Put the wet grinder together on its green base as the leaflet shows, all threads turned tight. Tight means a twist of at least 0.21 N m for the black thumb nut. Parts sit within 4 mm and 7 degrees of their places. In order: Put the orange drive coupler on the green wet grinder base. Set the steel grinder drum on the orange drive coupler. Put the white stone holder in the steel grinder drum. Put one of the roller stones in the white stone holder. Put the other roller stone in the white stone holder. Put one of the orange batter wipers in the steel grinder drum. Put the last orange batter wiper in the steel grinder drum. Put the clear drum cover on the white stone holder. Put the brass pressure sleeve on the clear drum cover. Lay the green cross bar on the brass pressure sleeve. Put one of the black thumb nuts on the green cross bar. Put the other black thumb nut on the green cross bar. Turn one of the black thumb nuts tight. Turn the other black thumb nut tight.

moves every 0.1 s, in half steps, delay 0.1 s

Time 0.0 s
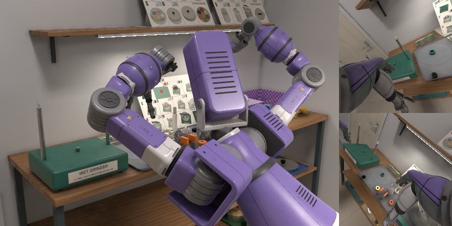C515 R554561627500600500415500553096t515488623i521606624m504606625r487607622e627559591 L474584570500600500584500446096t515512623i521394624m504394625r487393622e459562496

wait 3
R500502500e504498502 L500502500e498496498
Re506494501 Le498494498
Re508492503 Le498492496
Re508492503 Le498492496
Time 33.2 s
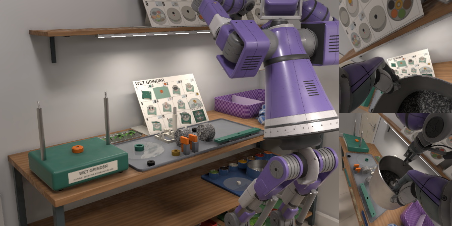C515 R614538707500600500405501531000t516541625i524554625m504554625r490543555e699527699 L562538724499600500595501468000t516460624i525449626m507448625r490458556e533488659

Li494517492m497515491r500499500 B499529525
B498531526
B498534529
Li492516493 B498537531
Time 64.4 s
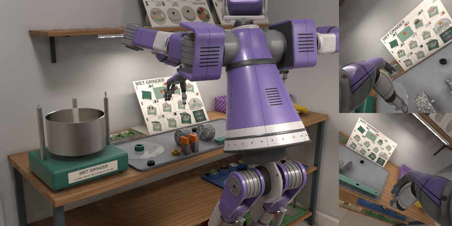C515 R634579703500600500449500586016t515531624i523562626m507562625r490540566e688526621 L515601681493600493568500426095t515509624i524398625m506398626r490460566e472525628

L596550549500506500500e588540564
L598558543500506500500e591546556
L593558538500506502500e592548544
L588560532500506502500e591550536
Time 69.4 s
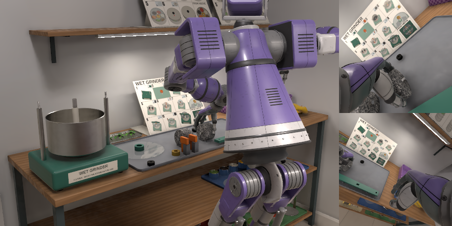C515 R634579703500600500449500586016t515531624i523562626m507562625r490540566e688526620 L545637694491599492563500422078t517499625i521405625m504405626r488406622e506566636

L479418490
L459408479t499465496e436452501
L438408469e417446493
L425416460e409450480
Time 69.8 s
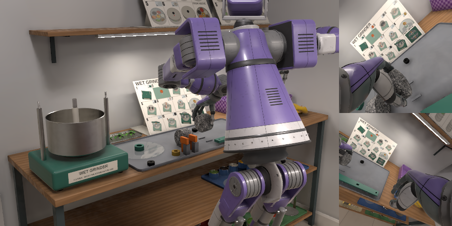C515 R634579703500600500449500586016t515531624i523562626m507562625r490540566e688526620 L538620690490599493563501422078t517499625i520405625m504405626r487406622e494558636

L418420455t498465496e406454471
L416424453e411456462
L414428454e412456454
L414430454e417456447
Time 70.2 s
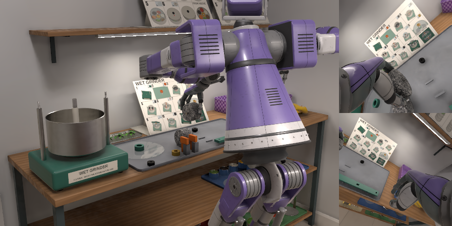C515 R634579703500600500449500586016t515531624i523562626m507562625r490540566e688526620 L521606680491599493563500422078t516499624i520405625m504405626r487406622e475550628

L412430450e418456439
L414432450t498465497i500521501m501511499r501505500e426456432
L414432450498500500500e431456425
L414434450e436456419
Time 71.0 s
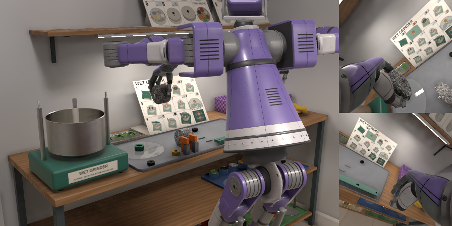C515 R634579703500600500449500586016t515531624i523562626m507562625r490540566e688526620 L486580660490599492562500422078t514499624i521406626m505405626r488406622e448534594

L413436446e471470391
L413436444e481474389
L419440447e491480400
L450462466e497490438
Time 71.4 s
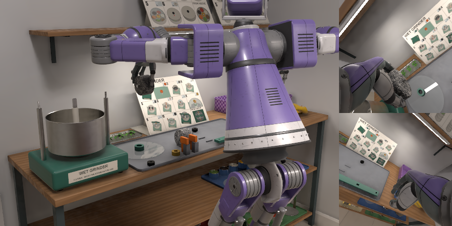C515 R634579703500600500449500586016t515531624i523562626m507562625r490540566e688526620 L470570649490599492563500422078t514499624i521406626m505405626r488406622e444529571

Le500496480
Lt502464496m500510499
hold
L500494500
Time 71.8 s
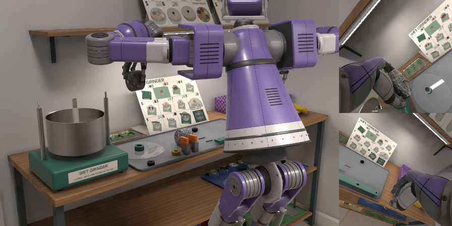C515 R634579703500600500449500586016t515531624i523562626m507562625r490540566e688526620 L466567647490599492563500422078t515499624i521406626m505405626r488406622e444528569

hold
L481482488
L450462468
L422444449
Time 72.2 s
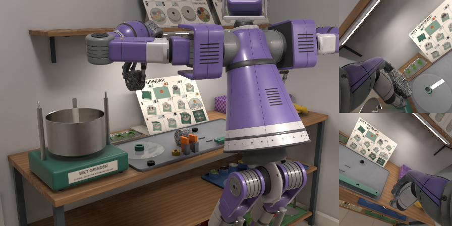C515 R634579703500600500449500586016t515531624i523562626m507562625r490540566e688526620 L463565645490599492563500422078t516499624i521405626m505405626r488406622e444528563

L414440439
L414440437498500502500
L416442439
L414442437
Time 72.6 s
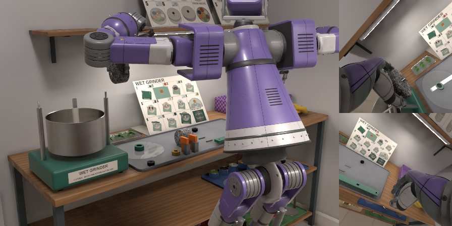C515 R634579703500600500449500586016t515531624i523562626m507562625r490540566e688526620 L446554633489599491563500422078t516499624i521405626m504405626r488406622e447527546

L416444437
L416448433
L416452431
L413460429e512510468
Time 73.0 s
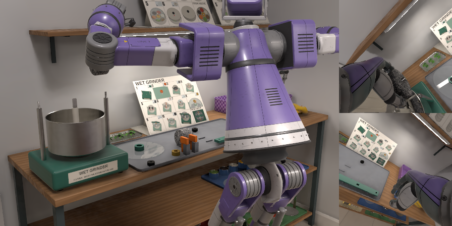C515 R634579703500600500449500586016t515531624i523562626m507562625r490540566e688526620 L428544620490599491563500422078t516499624i521405626m504405626r488406622e451528536

L415468429
L419486427498498502500
L427508428
L440540434
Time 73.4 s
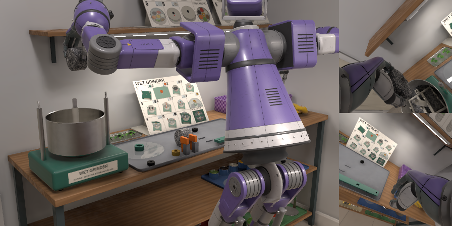C515 R634579703500600500449500586016t515531624i523562626m507562625r490540566e688526620 L409541603489599491563499422078t516499624i521405626m504405626r488406622e454530529

L453568445e527518457
L469592459e531520454
L483602474e530514460
L490610483e526512467
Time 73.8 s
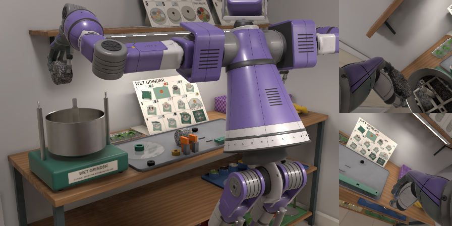C515 R634579703500600500449500586016t515531624i523562626m507562625r490540566e688526620 L402555594489599491563500422078t516499624i521405626m504405626r488406622e460533520

L497616490e520512478
L500608496e513510486
L502604498
L502584500
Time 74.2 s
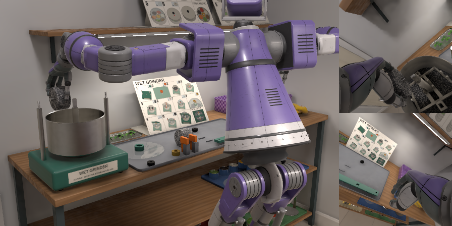C515 R634579703500600500449500586016t515531624i523562626m507562625r490540566e688527620 L401582592489599490563499422078t516499624i521405626m504405626r488406622e463535517

L502554500
L502528500
hold
L502498502
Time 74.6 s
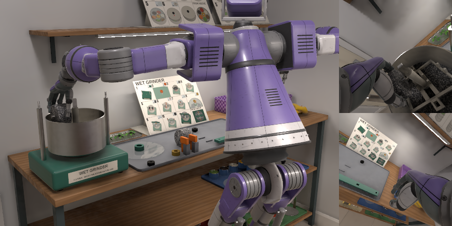C515 R634579703500600500449500586016t515531624i523562626m507562625r490540566e688527620 L401591592489599490563500422078t516499624i521405626m504405626r488406622e463535517

hold
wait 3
L502492500
hold
L502494500
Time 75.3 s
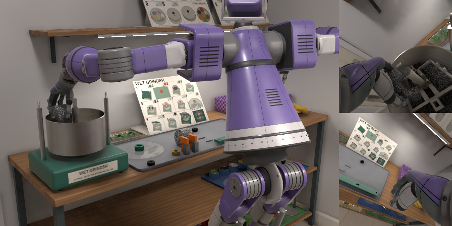C515 R634579703500600500449500586016t515531624i523562626m507562625r490540566e688527620 L401590592489599490563500422078t516499624i521405626m504405626r488406622e463535517

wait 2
L506504501500502500500
L510514503500504500500t499465496
L510520503
L506518503500502502500
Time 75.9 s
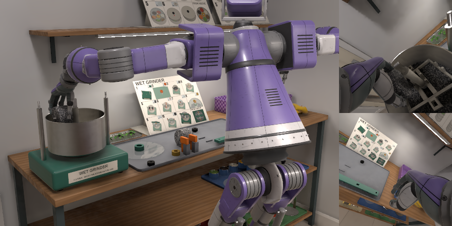C515 R634579703500600500449500586016t515531624i523562626m507562625r490540566e688527620 L402594593489599491562499421078t516499624i521405626m504405626r488406622e463535517

L502516502
L500512500
hold
hold
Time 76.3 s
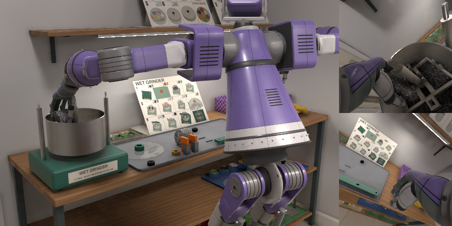C515 R634579703500600500449500586016t515531624i523562626m507562625r490540566e688527620 L402596593488599491561501421078t513499624i521406626m504405626r488405622e463534517

Lt503465497
hold
hold
L502502502
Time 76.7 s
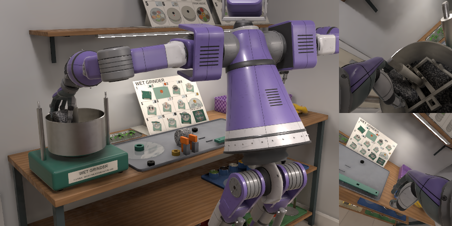C515 R634579703500600500449500586016t515531624i523562626m507562625r490540566e688527620 L402596593488599491561501421078t513499624i521406626m504405626r488405622e463535517

hold
L500502502
L502502500
L502502498t504464497
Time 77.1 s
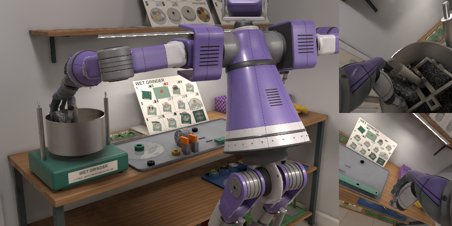C515 R634579703500600500449500586016t515531624i523562626m507562625r490540566e688527620 L402596593488599491561500421078t514499624i521406626m504405626r488405622e463534517

L504502498
Le502508498
L506502499
L506502501
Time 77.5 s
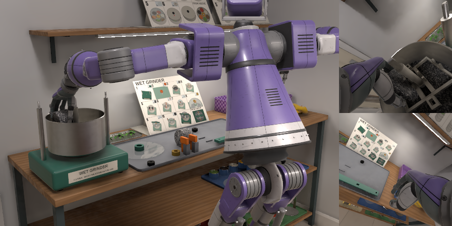C515 R634579703500600500449500586016t515531624i523562626m507562625r490540566e688526620 L402596592488599491561501421078t515499624i521405626m504405626r488406622e464535517

L506502503
hold
L502502504
L500504504
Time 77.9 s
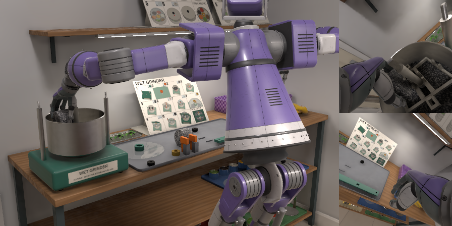C515 R634579703500600500449500586016t515531624i523562626m507562625r490540566e688526620 L402596593488599491561501421078t515499624i521406626m504405625r488406622e464535517

hold
L500502502
L500502502
L502504502
